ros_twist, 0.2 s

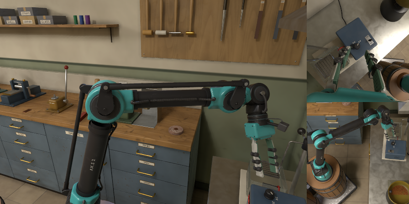R 796 -326 223, -5 -44 -90, -99 12 0, 48. Camera 219 -643 693, 40 83 -38, 90 -44 -1

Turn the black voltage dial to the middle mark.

twist: {linear: {x: 0.001, y: -0.034, z: -0.050}, angular: {x: 0.00, y: 0.00, z: 0.00}}
gripper: {position: 0.048}
